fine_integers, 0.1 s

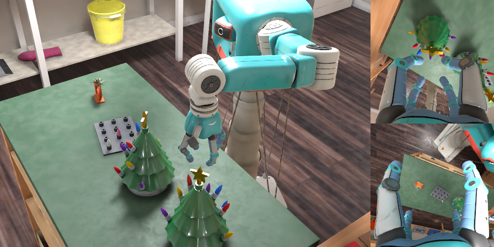R 340 -120 489, 0 0 -100, 1 100 0, 126, tips 0 -73 123, 72 0 123, 0 72 123, -72 0 123. L 346 638 287, -2 -1 -100, 95 30 -2, 47, tips 0 31 123, 30 0 124, 0 -30 124, -30 0 123. Base. Camera 534 1375 970, -15 -77 -62, -98 19 1
34028,-11966,48925,-171,-31397,-12,12610,0,-7255,12322,7237,0,12328,0,7237,12328,-7237,0,12328,34584,63793,28706,-18472,-25304,251,4735,0,3089,12326,2989,0,12358,0,-2986,12352,-2988,0,12325,0,0,0

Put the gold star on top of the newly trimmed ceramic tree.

34003,-11966,48930,-170,-31389,-17,12610,0,-7253,12323,7235,0,12329,0,7235,12329,-7235,0,12329,33448,60565,28480,-16708,-26603,208,4940,0,3200,12355,3129,0,12360,0,-3137,12351,-3171,0,12382,3,1,2
